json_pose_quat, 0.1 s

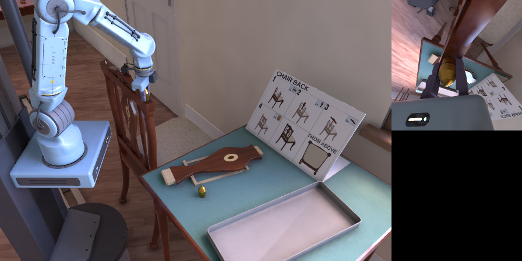R 369 158 980, 0 0 -100, 25 97 0, 28. Base. Camera 568 -906 1645, -1 78 -62, 100 1 0
{"arm": {"position": [0.369, 0.158, 0.980], "rotation": [0.001, -0.127, -0.992, 0.002], "gripper": 0.028}, "base": [0.000, 0.000, 0.000]}

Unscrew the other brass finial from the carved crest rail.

{"arm": {"position": [0.363, 0.158, 0.979], "rotation": [0.005, 0.103, -0.995, 0.003], "gripper": 0.000}, "base": [0.000, 0.000, 0.001]}
